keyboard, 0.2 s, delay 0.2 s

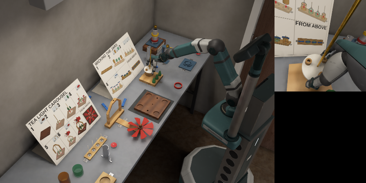R 105 1396 1668, -33 93 -14, -41 0 91, 53, tips 15 1 124, 14 92 126, 6 44 63. Base. Camera 1477, 1 70 72, 100 -1 0

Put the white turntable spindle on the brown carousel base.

> d2 r6 s41 q3 x15
